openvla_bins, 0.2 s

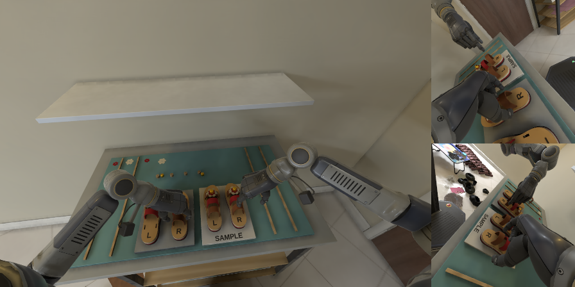R 119 200 565, 0 73 68, -99 8 -8, 43, tips 15 7 125, 15 87 125, 7 43 74, -10 40 66, -22 39 59. L -129 255 572, 0 72 69, -99 8 -9, 33, tips 15 -14 125, 15 -80 125, 6 -43 74, -10 -41 66, -21 -39 60. Base. Camera 670, 0 -73 -68

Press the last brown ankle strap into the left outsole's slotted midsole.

128 128 128 128 128 128 113 128 128 128 128 128 128 128 128 128 128 128 128 128 128 128 125 116 119 128 124 124 88 128 128 128 128 128 128 128 128 128 128 128 128 128 128 128 128 128 128
